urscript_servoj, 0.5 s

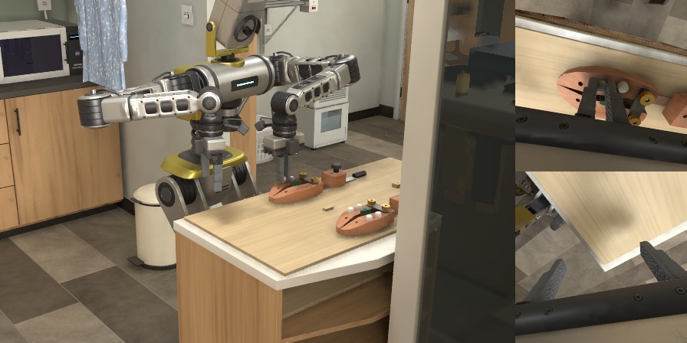R joints 106 87 -98 130 -84 96 -18, 307 -337 109, 0 0 -100, 87 -49 0, 106. L joints 99 -3 -100 91 -81 79 -97, 351 -100 66, 0 -1 -100, 17 99 0, 13. Torso joints 376. Base. Camera 1502 -1495 712, -63 70 -33, 74 67 1
servoj([1.8555, 1.5200, -1.7098, 2.2651, -1.4637, 1.6723, -0.3127]) # right
rq_move(9) # right
servoj([1.7292, -0.0560, -1.7414, 1.5854, -1.4175, 1.3857, -1.6937]) # left
rq_move(225) # left
set_torso([0.376])
set_base([0.000, 0.000, 0.0000])

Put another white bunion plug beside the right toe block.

servoj([1.7145, -0.0581, -1.7551, 1.5872, -1.4330, 1.3722, -1.6890]) # left
rq_move(255) # left
set_base([0.000, 0.000, 0.0001])
